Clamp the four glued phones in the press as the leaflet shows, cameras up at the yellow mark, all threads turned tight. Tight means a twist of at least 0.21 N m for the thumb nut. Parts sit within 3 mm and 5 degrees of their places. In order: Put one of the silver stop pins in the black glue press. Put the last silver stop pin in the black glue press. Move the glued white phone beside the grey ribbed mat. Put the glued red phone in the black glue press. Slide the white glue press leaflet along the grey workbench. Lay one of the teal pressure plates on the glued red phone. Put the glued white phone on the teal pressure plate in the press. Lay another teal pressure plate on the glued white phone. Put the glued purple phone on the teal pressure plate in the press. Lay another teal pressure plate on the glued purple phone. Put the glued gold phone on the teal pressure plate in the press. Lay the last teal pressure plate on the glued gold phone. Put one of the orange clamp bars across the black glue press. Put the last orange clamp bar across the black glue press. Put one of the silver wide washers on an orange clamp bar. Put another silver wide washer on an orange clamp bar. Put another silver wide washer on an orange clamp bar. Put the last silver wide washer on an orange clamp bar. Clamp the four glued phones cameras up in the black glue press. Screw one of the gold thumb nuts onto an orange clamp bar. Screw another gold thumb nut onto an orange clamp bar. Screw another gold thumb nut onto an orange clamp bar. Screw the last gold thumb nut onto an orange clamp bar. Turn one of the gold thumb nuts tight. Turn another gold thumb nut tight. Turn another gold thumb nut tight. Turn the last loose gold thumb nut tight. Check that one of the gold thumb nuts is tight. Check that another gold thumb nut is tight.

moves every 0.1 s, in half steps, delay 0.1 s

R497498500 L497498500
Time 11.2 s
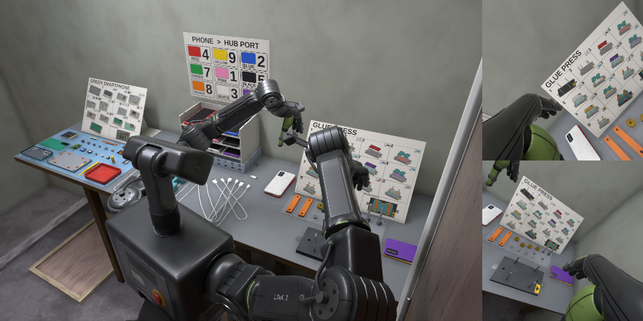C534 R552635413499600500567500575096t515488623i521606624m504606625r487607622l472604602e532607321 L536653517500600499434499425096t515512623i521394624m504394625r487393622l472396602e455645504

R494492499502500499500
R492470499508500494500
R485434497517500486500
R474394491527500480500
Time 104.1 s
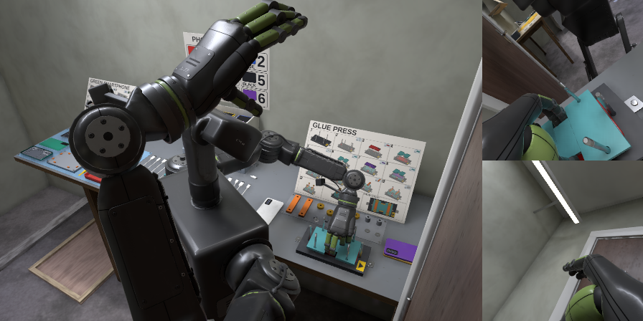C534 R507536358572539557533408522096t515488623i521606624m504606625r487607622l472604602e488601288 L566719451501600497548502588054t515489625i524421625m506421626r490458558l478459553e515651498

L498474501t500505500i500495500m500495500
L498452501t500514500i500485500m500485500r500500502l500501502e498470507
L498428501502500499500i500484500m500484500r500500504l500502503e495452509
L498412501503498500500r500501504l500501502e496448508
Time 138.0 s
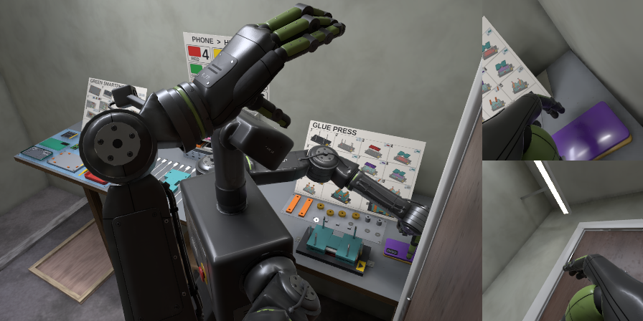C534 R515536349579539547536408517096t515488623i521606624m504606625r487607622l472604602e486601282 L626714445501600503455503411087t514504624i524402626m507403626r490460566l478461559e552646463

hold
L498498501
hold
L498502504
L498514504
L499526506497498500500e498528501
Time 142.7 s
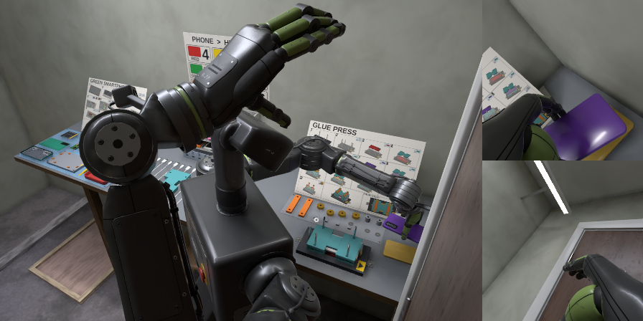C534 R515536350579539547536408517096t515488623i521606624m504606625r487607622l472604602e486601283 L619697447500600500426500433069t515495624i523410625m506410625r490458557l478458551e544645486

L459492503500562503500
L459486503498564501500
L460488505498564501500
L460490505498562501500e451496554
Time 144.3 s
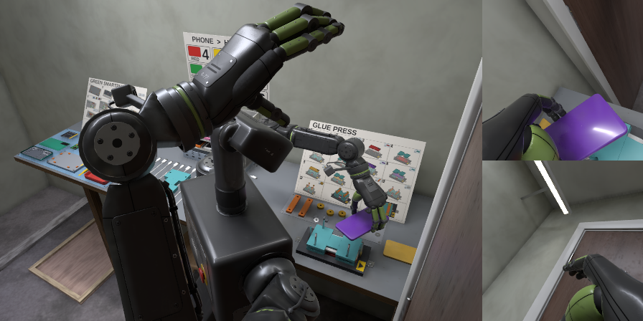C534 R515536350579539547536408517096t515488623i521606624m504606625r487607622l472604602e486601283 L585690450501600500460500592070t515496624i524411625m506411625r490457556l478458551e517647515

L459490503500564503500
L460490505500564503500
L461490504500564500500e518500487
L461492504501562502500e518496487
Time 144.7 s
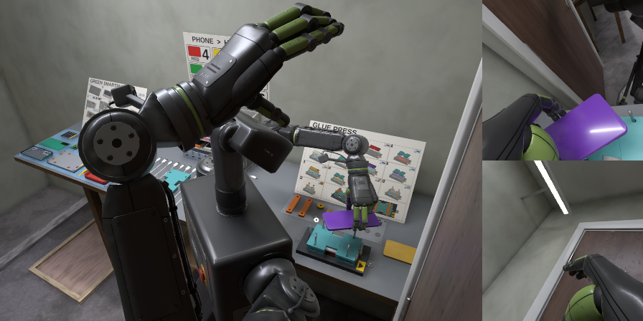C534 R515536350579540547536408517096t515488623i521606624m504606625r487607622l472604602e486601283 L576688450500600500507500600070t515496625i524411625m506411625r490457556l478458551e519649513

L464506504501558502500e520500486
L469528503501552502500
R498498501 L478540502501534502500
L490544501501514502500
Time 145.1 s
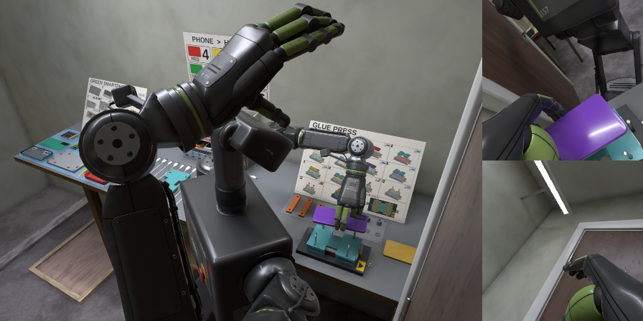C534 R515536349579539547536408517096t515488623i521606624m504606625r487607622l472604602e486601283 L569691451500600500546500589070t515496625i524411625m506411625r490457556l478458551e522651510

L498530501
L500512503500500500500
hold
L500496500
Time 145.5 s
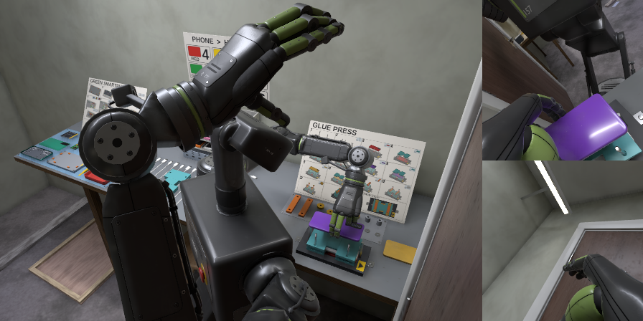C534 R515536350579540547536408517096t515488623i521606624m504606625r487607622l472604602e486601283 L568697451500600500549500587070t515496625i524411625m506411625r490457556l478458551e522653510

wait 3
L500496500
hold
hold
L500498500
hold
L500502500
L501510502501498504500
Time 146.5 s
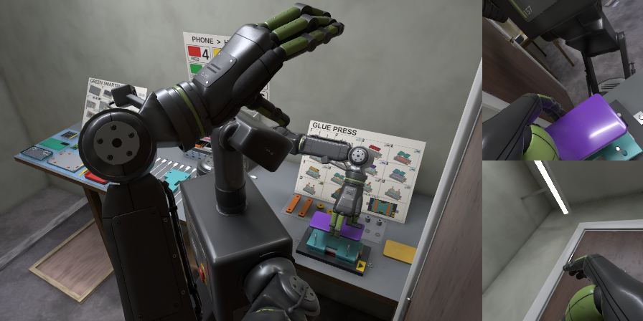C534 R515536350579539547536408517096t515488623i521606624m504606625r487607622l472604602e486601283 L568697451500600500549500587070t515496625i524411625m506411625r490457556l478458551e522653510

L501520502
L500532500
L500542500501500502500
L498548501
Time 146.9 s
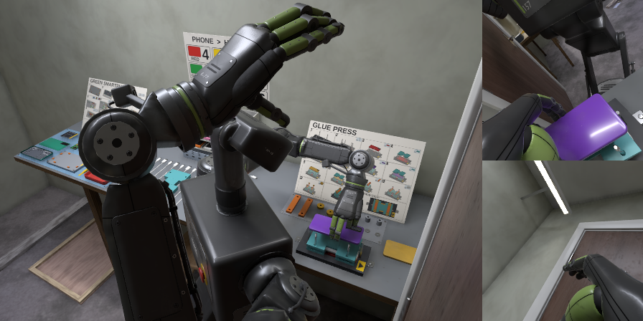C534 R515536350579539547536408517096t515488623i521606624m504606625r487607622l472604602e486601283 L568702451498600500548501588070t515496625i524411625m506411625r490457556l478458551e523657509

L498546501500500500500e496518498
L500538500e499510498
L500524500
L500510500
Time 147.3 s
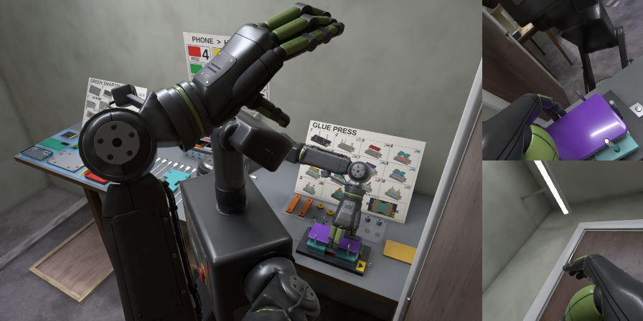C534 R515536350579539547536408517096t515488623i521606624m504606625r487607622l472604602e486601283 L568712451497600501548501588070t515496625i524411625m506411625r490457556l478458551e522660509

Lt500476498m500512499
hold
hold
L498500501t501485499i499507500m500507499
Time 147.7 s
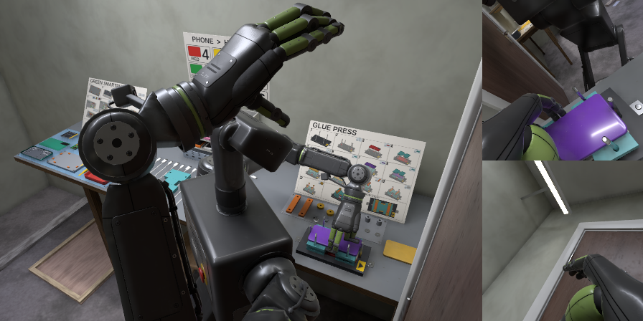C534 R515536350579539547536408517096t515488623i521606624m504606625r487607622l472604602e486601283 L568713451498600501548501588070t515495624i524411625m507411625r490457556l478458551e522660508

Lt501498500i500501500m500501500
Lt501502500i500498500m500498500
L500496500t500503500i500496500m500496500
L500484500t500507500i500492500m500492500r500501501l500501501
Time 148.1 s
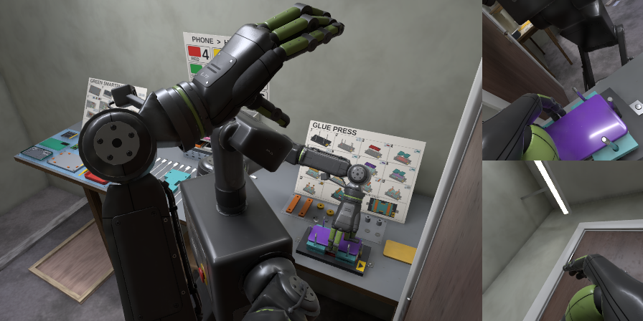C534 R515536350579539547536408517096t515488623i521606624m504606625r487607622l472604602e486601283 L568713451498600501548501588073t515498624i524410625m507410625r490457556l478458551e522660509

L500468500t500508500i500493500m500492500r500503503l500500503
L498452501t500505500r500502506l500501504
L498442501499500498500m500498500r500501504l501502506
L498438501r500500503l500502503
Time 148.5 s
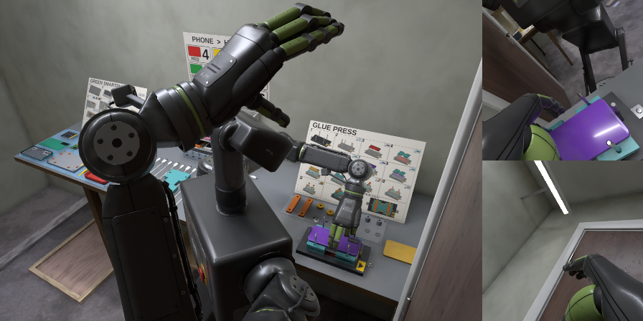C534 R515536350579539547536408517096t515488623i521606624m504606625r487607622l472604602e486601283 L568705451498600501548501588089t515505624i524402625m507401625r490460560l478459554e522656509

L500440500500500497500r500500502l500501502
L500454500500500497500r500500502l500500502
L498468501r500500502e498480504
L500482503r500500502
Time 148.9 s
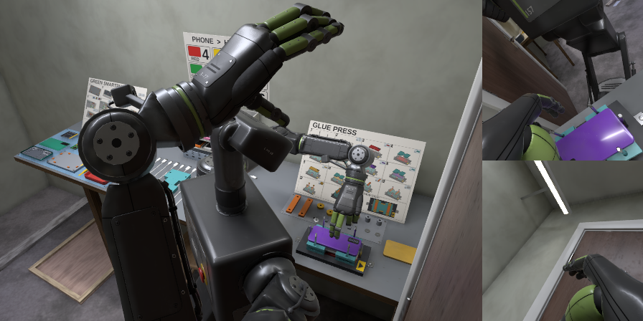C534 R515536350579539547536408517096t515488623i521606624m504606625r487607622l472604602e486601283 L568694451500600500548500588088t515505624i524402625m507401625r490460563l478460558e522652510

Lr500500502
L500500500r500500502l501501501
hold
hold
hold
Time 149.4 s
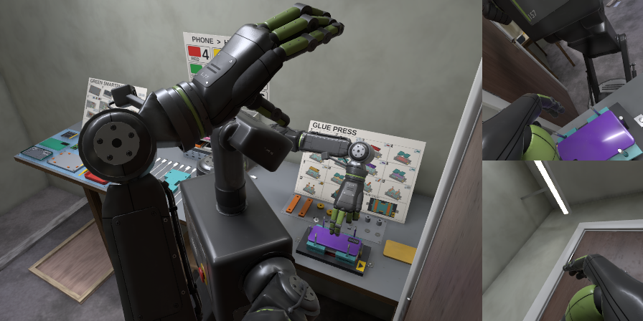C534 R515536350579539547536408517096t515488623i521606624m504606625r487607622l472604602e486601283 L568693451500600500548500588088t515505624i524402625m507401625r490460566l479461560e522651510

B496502504
B486509517
B473517532
B464521542
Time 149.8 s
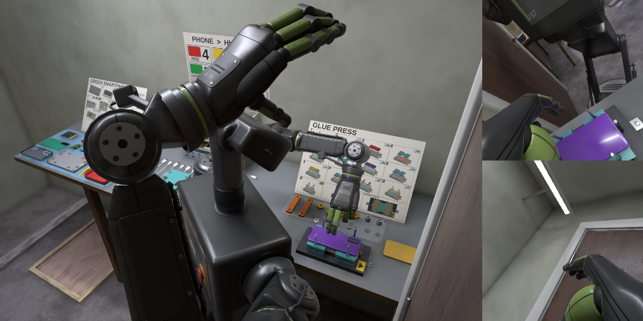C534 R514536352576540551536408519096t515488623i521606624m504606625r487607622l472604602e485601284 L561693456499600501544500590088t515505624i524402625m507401625r490460566l479461560e510651513

B464521541
B472517532
B486509515
hold
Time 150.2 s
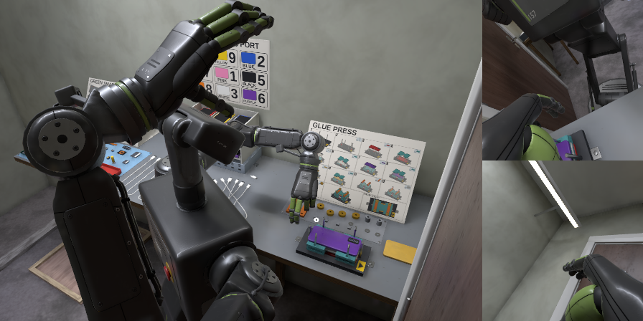C534 R495535358572539557532408522096t515488623i521606624m504606625r487607622l472604602e481601287 L536692466501600500535500594088t515505624i524402625m507401625r490460566l479461560e485651517

hold
hold
hold
hold
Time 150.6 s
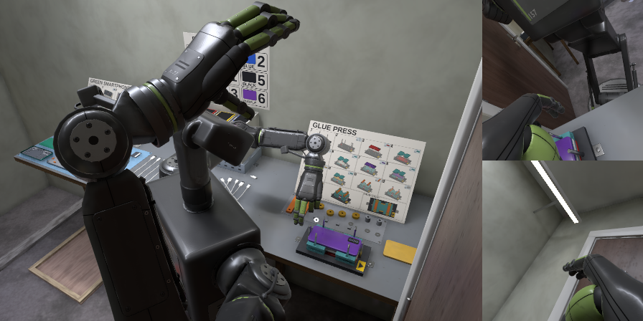C534 R503536357572540557534408522096t515488623i521606624m504606625r487607622l472604602e482601287 L541693465499600500535500594088t515505624i524402625m507401625r490460566l479461560e486651517

hold
hold
hold
L506500501500500500500
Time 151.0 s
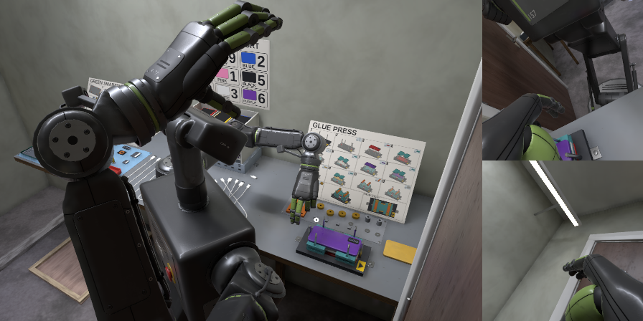C534 R500536357572539557533408522096t515488623i521606624m504606625r487607622l472604602e482601287 L539692465500600500535500594088t515505624i524402625m507401625r490460566l479461560e486651517

L501498502t500495500i500505500m500505500
L495478504t500494500m500510500
L486458509500496500500i500505500m500505500
R496498501 L458464527500486500500t500495500i500505500m500505500
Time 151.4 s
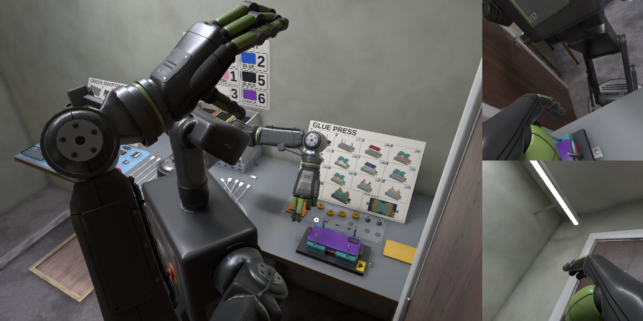C534 R501536357572540557533408522096t515488623i521606624m504606625r487607622l472604602e482601287 L538688466500600500534500594077t515500624i524407625m507409625r490460566l479461560e484649518

L427486550500476500500t500498500i500501500m499500500
L406508568498470501500t500494501i500502501m500504500l500500499e370498544
L397520573498466501500t500497500i500502500m500502500l499500500
L394524573498466501500t500492500i500505500m500504500r500500499l500500499
